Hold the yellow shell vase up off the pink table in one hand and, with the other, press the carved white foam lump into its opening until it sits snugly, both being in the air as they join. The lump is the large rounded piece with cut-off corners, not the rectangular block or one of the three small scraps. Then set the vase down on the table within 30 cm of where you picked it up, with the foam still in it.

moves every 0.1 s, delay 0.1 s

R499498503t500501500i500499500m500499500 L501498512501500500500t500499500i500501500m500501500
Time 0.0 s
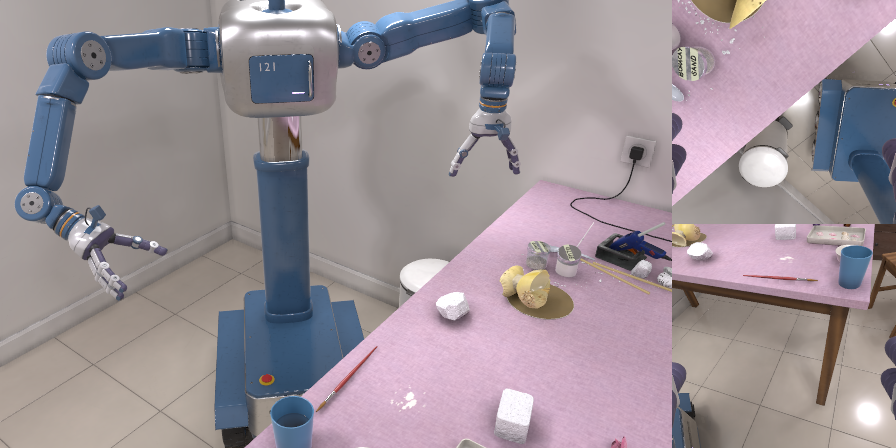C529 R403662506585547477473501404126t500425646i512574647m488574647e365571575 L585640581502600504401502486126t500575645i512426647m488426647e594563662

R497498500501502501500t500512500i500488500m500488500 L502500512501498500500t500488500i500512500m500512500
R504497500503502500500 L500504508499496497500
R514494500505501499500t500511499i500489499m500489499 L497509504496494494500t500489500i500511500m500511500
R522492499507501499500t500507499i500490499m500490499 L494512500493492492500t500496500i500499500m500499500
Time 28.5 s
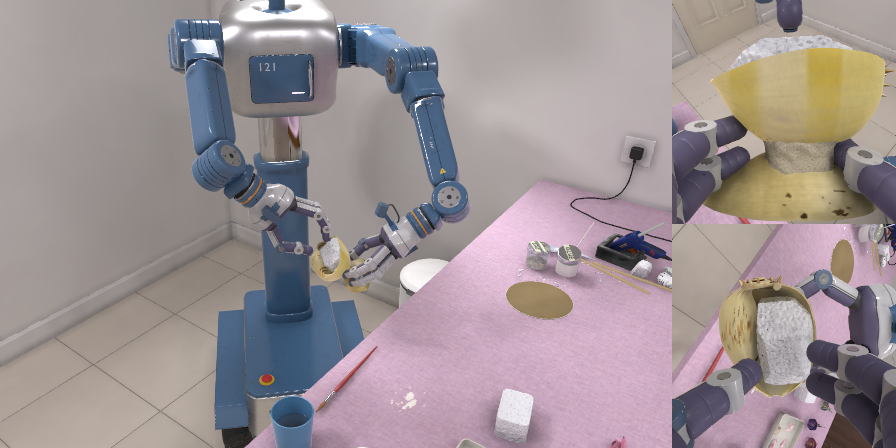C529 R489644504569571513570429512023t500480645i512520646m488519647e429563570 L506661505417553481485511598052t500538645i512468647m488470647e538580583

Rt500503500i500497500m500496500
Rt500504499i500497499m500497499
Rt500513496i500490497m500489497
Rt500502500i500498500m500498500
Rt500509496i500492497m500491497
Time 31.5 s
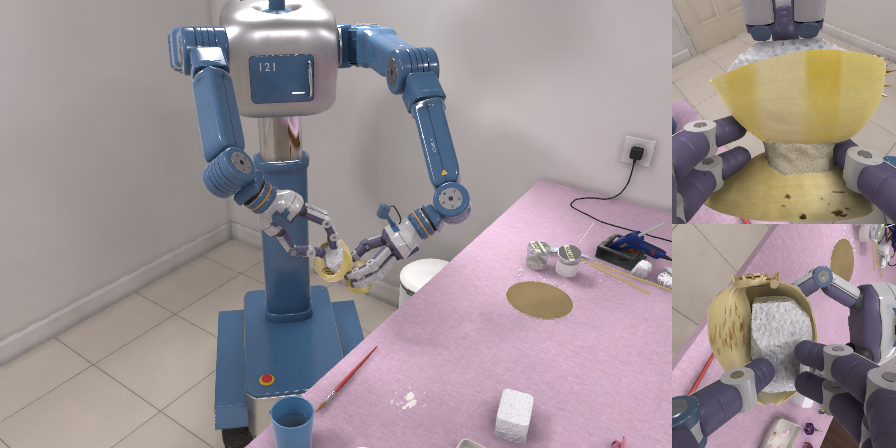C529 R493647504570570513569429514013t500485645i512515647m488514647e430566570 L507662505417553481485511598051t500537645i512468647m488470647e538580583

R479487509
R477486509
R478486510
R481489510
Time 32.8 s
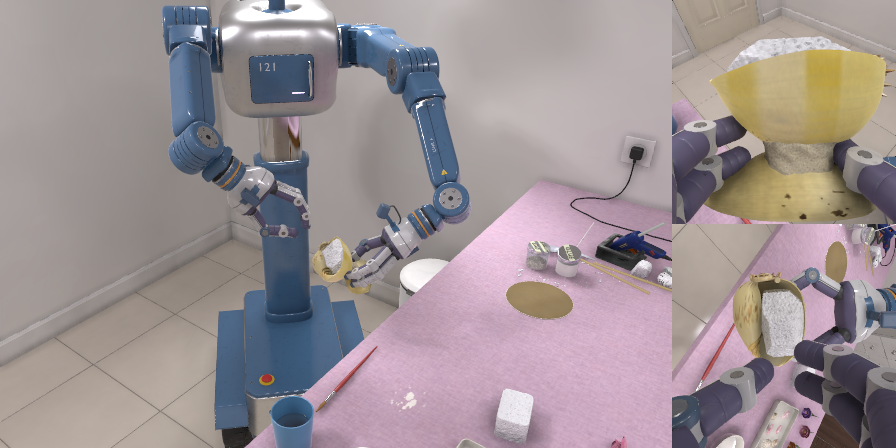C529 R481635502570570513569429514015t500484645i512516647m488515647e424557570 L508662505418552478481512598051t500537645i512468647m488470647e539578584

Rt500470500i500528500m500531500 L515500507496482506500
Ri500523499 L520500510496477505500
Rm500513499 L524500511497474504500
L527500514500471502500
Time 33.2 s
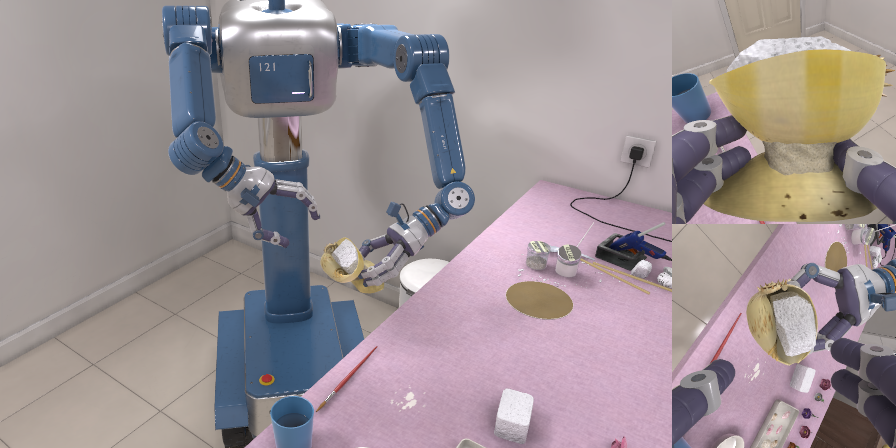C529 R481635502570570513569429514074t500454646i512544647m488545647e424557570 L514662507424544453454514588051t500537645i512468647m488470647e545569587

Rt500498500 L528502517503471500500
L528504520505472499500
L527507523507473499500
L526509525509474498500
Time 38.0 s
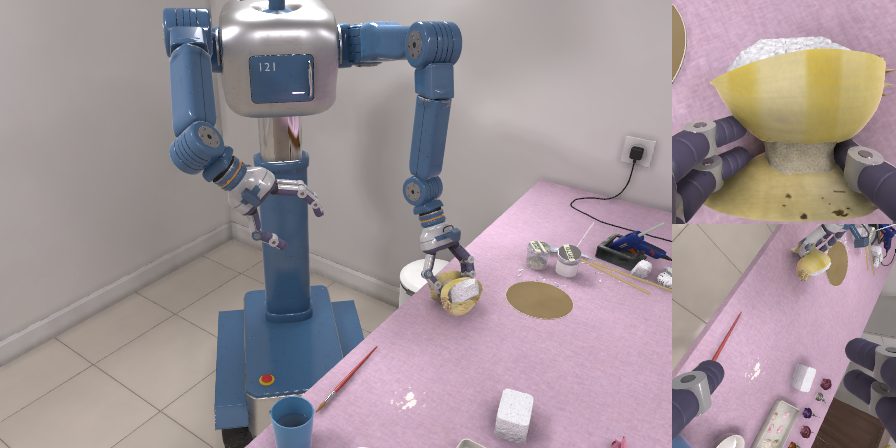C529 R481635501570571513569429513080t500451646i512548646m488548647e424558570 L567698546531585458412510454053t500539645i512467647m488470647e549568589

Lt500511500i500487500m500484500
Lt500524500i500473499m500469499
Lt500529498i500478499m500475499
Lt500524497i500487499m500486499
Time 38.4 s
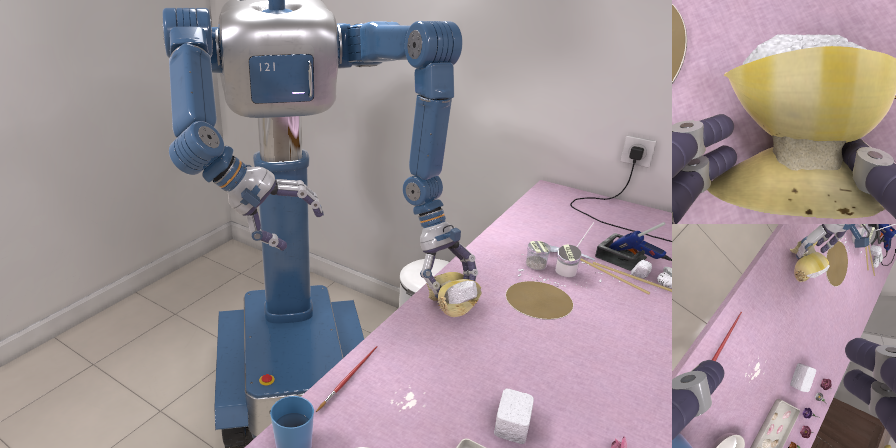C529 R481635501570571513569429513080t500451646i512548646m488548647e424558570 L567698546531585458412510454088t500554645i512449647m488449647e549568589

Lt500516497i500497500m500497500
hold
Lt500503499m500501500
Lt500499500
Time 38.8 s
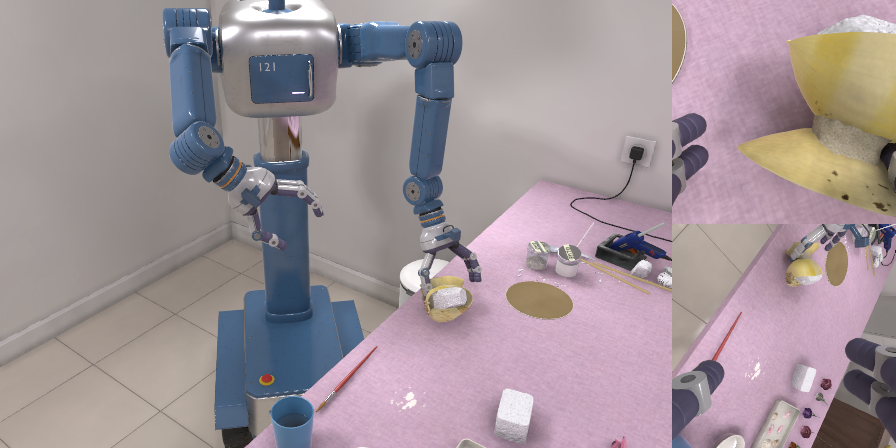C529 R481635501570571513569429513080t500451646i512548646m488548647e424558570 L567698546531585458412510454115t500573643i512442646m488441647e549568589

L500498505500500499500t500489503
L500496509t500487503
L497488514501499499500
L493477517t500494501
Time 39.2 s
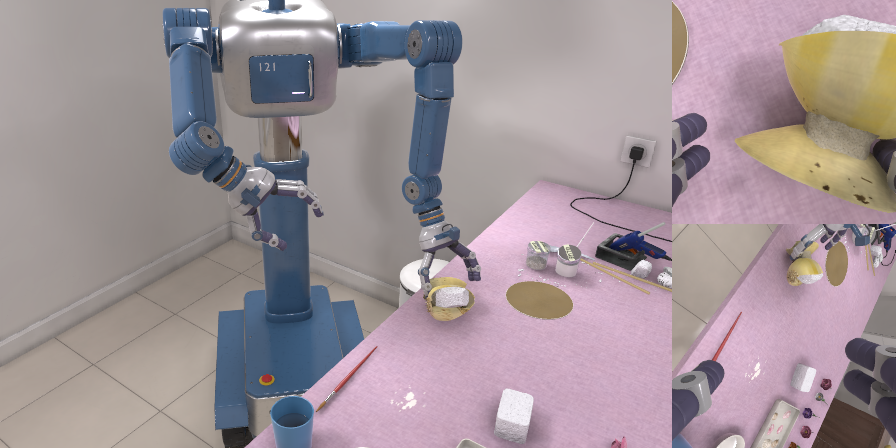C529 R481635501570571513569429513080t500451646i512548646m488548647e424558570 L566697548532585458412510454104t500563645i512442647m488442647e550566590

L488466520500500499500
L487462522
R498505512502500500500 L488465520
L491473516
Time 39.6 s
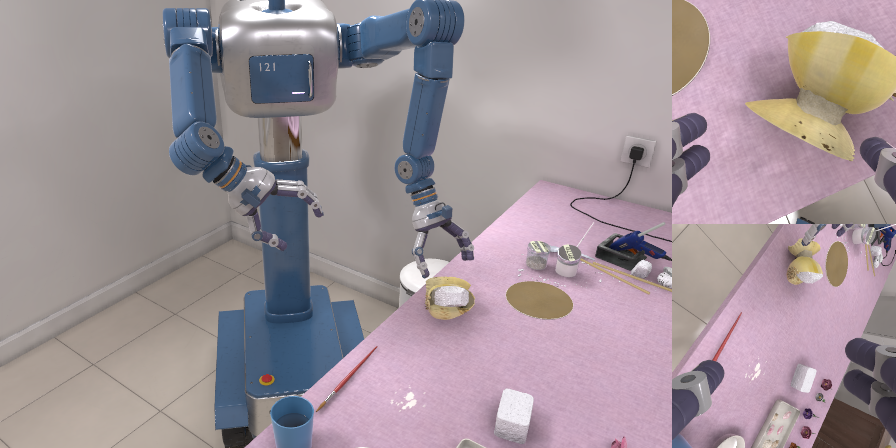C529 R481635501570571514569429513080t500451646i512548646m488548647e424558570 L561684555532585458412511454101t500560646i512442647m488442647e550552595

L495483510
L498492506
hold
L501500502
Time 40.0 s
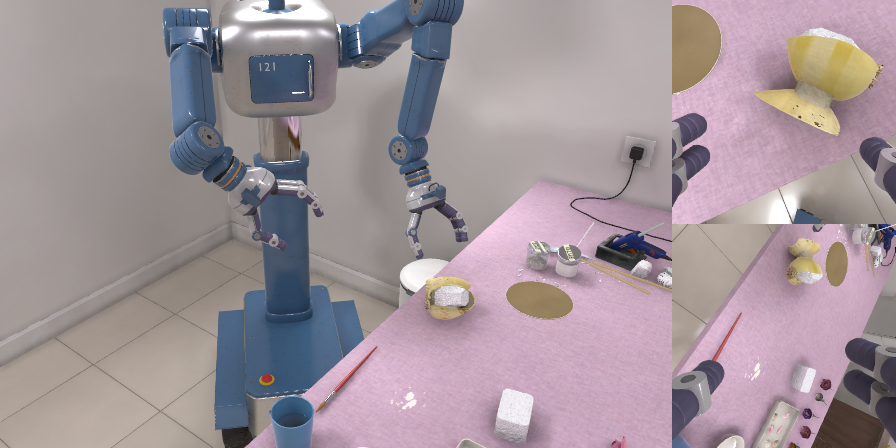C529 R481635501570571513569429514080t500451646i512548646m488548647e424558570 L559678558533585458412511454101t500560646i512442647m488442647e549548597

hold
hold
hold
hold
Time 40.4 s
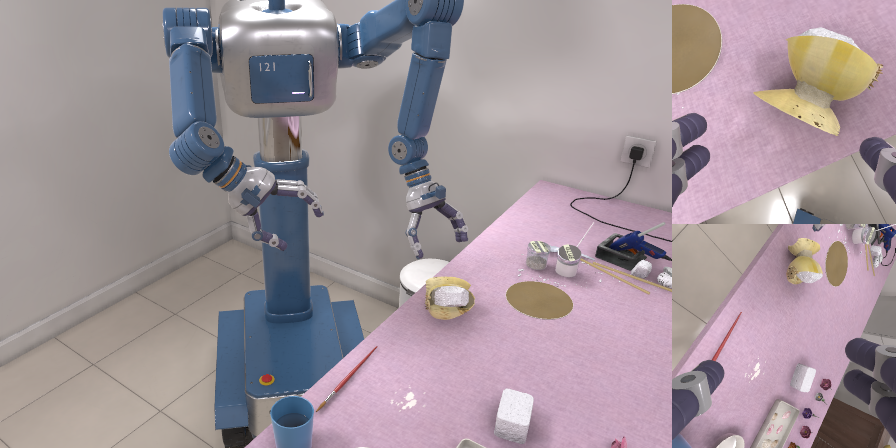C529 R481635501570571513569429514080t500451646i512548646m488548647e424558570 L559678558533585458412511454101t500560646i512442647m488442647e549548597

hold
hold
hold
hold
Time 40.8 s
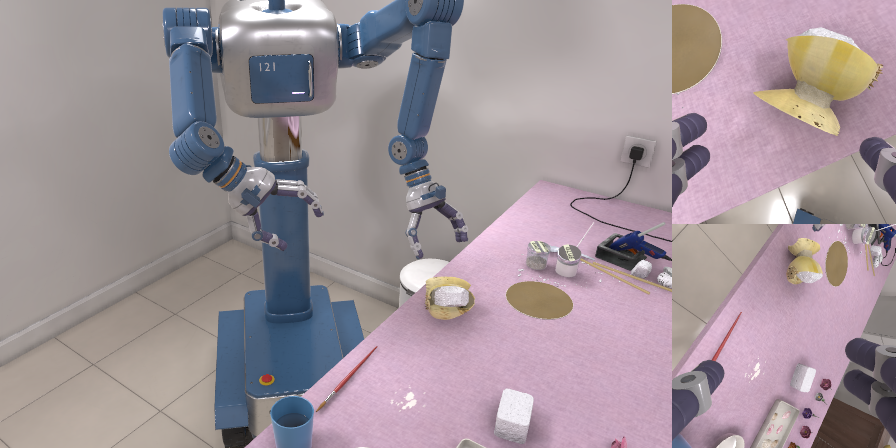C529 R481635501570571513569429514080t500451646i512548646m488548647e424558570 L559678558533585458412511454101t500560646i512442647m488442647e549548597

hold
hold
hold
hold
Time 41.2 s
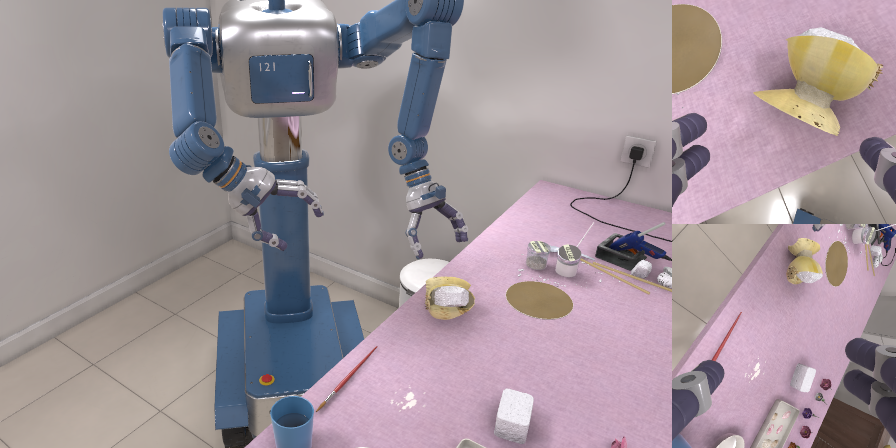C529 R481635501570571513569429514080t500451646i512548646m488548647e424558570 L559678558533585458412511454101t500560646i512442647m488442647e549548597

done
